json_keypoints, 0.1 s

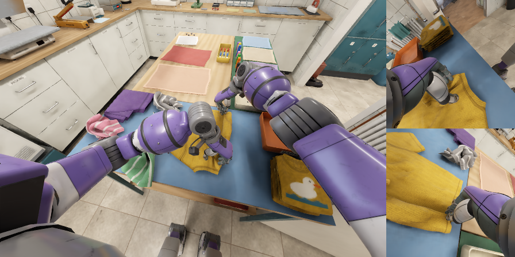R 603 -39 25, -5 -26 -97, 20 95 -26, 0, tips 15 43 124, 22 52 126, 4 46 125, -13 47 121. L 332 -19 32, -1 21 -98, -4 98 21, 40, tips 15 -19 124, 21 -74 125, 4 -74 125, -13 -75 122. Base. Camera 121 16 501, 58 13 -80, 21 -98 0
{"right": {"points": [608.8, -8.6, 141.2, 600.8, -48.6, 27.9, 604.8, -29.7, 22.7], "thumb": [14.6, 42.9, 124.2], "index": [22.4, 52.2, 126.2], "middle": [4.1, 46.3, 125.5], "ring": [-13.0, 46.7, 121.2]}, "left": {"points": [333.3, -44.4, 149.2, 331.4, 10.2, 38.3, 333.6, -48.4, 25.6], "thumb": [15.3, -19.3, 124.1], "index": [21.1, -74.4, 125.3], "middle": [4.1, -74.4, 125.1], "ring": [-12.9, -75.3, 121.9]}, "base": [0.0, 0.0, 0.000]}

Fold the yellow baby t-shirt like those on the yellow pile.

{"right": {"points": [608.8, -8.4, 141.2, 600.8, -48.6, 27.9, 604.8, -29.7, 22.7], "thumb": [16.8, 60.7, 116.8], "index": [19.9, 39.6, 121.2], "middle": [4.7, 41.3, 122.9], "ring": [-12.9, 46.6, 121.1]}, "left": {"points": [334.1, -36.3, 149.0, 332.0, 18.4, 38.1, 334.2, -40.2, 25.4], "thumb": [15.4, -19.1, 124.1], "index": [21.0, -74.7, 125.2]}}
